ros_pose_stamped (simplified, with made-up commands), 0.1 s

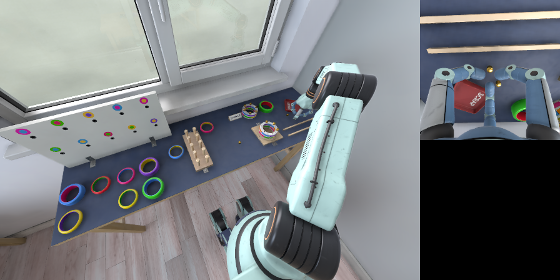R 382 -518 27, 0 0 -100, 53 85 0, 20, tips 0 -18 133, 15 9 133, -16 9 132. Base. Camera 43 182 640, 51 -22 -83, -39 -92 0
pose: {position: {x: 0.3822, y: -0.5184, z: 0.0271}, orientation: {x: -0.274, y: -0.962, z: -0.001, w: 0.001}}
gripper: {position: 0.0199}
thumb: {thumb_x: 0.0000, thumb_y: -0.0181, thumb_z: 0.1325}
index: {index_x: 0.0153, index_y: 0.0091, index_z: 0.1326}
middle: {middle_x: -0.0156, middle_y: 0.0086, middle_z: 0.1323}
base: {forward: 0.0000, left: 0.0000, turn_left: 0.000}

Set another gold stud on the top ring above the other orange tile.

pose: {position: {x: 0.3812, y: -0.5180, z: 0.0181}, orientation: {x: -0.275, y: -0.962, z: -0.001, w: 0.001}}
gripper: {position: 0.0202}
thumb: {thumb_x: 0.0000, thumb_y: -0.0179, thumb_z: 0.1321}
index: {index_x: 0.0152, index_y: 0.0089, index_z: 0.1321}
middle: {middle_x: -0.0161, middle_y: 0.0084, middle_z: 0.1322}
base: {forward: 0.0000, left: -0.0001, turn_left: 0.000}
